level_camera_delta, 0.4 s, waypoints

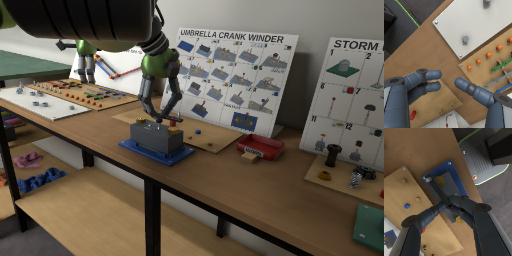R -67 203 599, 0 100 -3, -85 -2 -52, 5, tips 0 -12 145, 12 11 146, -12 11 146. L -318 192 833, 0 100 -1, -20 1 98, 22, tips 0 20 130, 12 -19 131, -12 -19 130. Base. Camera 302, 2 37 93, 100 -5 0

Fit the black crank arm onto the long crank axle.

R499508500500478500495t500508497i500493498m500494498 L500500500500500500501t500500500i500500501m500500501 B500500500
